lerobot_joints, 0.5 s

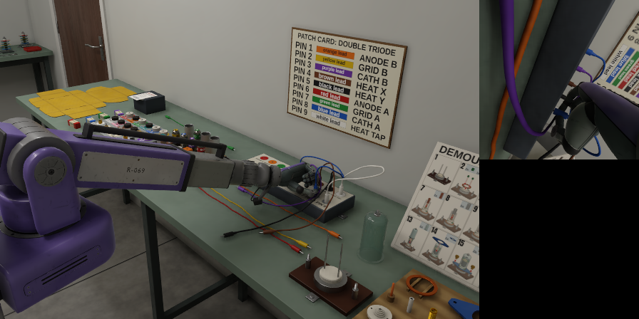R joints 7 67 136 -104 -36 35, 757 -240 62, 17 -95 -26, 99 16 4, 0, tips 16 38 103, 19 59 104, 7 33 74, -8 29 66, -18 31 59. Torso joints 714. Base. Camera -275 -760 708, 70 57 -43, 63 -78 1
{"j1.pos": 7.3, "j2.pos": 67.2, "j3.pos": 136.3, "j4.pos": -104.0, "j5.pos": -35.6, "j6.pos": 35.2, "grip.pos": 0, "thumb_x.pos": 16.2, "thumb_y.pos": 38.4, "thumb_z.pos": 103.2, "index_x.pos": 18.9, "index_y.pos": 58.6, "index_z.pos": 103.7, "middle_x.pos": 7.0, "middle_y.pos": 32.6, "middle_z.pos": 73.8, "ring_x.pos": -8.2, "ring_y.pos": 28.7, "ring_z.pos": 66.3, "little_x.pos": -18.0, "little_y.pos": 30.6, "little_z.pos": 58.7, "t1.pos": 714.0, "forward.pos": 0.0, "left.pos": 0.0, "turn_left.pos": 0.0}

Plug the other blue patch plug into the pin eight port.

{"j1.pos": 7.2, "j2.pos": 67.2, "j3.pos": 136.4, "j4.pos": -104.1, "j5.pos": -35.7, "j6.pos": 35.2, "grip.pos": 4, "thumb_x.pos": 18.0, "thumb_y.pos": 32.5, "thumb_z.pos": 103.8, "index_x.pos": 17.9, "index_y.pos": 63.6, "index_z.pos": 104.7, "middle_x.pos": 6.3, "middle_y.pos": 36.6, "middle_z.pos": 86.7, "ring_x.pos": -8.1, "ring_y.pos": 30.7, "ring_z.pos": 75.9, "little_x.pos": -18.2, "little_y.pos": 32.4, "little_z.pos": 67.0, "t1.pos": 713.8, "forward.pos": -0.1, "left.pos": -0.1, "turn_left.pos": 0.0}
